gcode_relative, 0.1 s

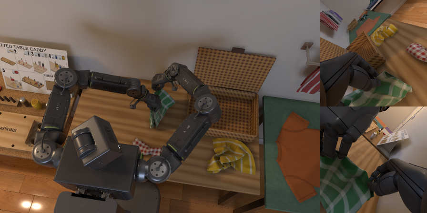R 558 -139 197, 0 0 -100, 1 100 0, 0, tips 15 38 102, 18 50 104, 4 42 105, -10 43 102, -23 44 92. L 433 -139 197, 0 0 -100, 0 100 0, 0, tips 12 -30 105, 17 -43 106, 3 -42 105, -11 -39 102, -23 -39 92. Base. Camera -160 -248 1420, 45 6 -89, 14 -99 1

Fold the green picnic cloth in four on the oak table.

T1 G91 G1 X0.0 Y19.9 Z-3.9
T2 G91 G1 X0.5 Y19.6 Z-3.4 A0.0 B0.0 C0.0 S0.0
